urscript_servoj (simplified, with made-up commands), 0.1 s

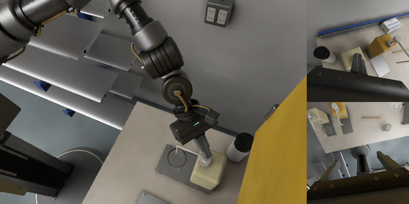R joints 148 -1 -114 80 -80 61 164, 457 -35 542, 0 0 -100, 0 -100 0, 110. L joints -64 141 40 93 -14 3 114, 700 268 261, 57 -40 -72, -57 -82 0, 0. Torso joints 826. Camera 684 80 868, -27 40 -88, 91 40 -9
right: servoj([2.5842, -0.0232, -1.9822, 1.4021, -1.3972, 1.0647, 2.8675])
right: rq_move(0)
left: servoj([-1.1181, 2.4632, 0.6924, 1.6159, -0.2410, 0.0529, 1.9850])
left: rq_move(255)
set_torso([0.826])

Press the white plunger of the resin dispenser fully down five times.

right: servoj([2.5831, -0.0256, -1.9859, 1.3978, -1.3968, 1.0666, 2.8640])
left: servoj([-1.1534, 2.4713, 0.6933, 1.5970, -0.2193, 0.0412, 1.9756])
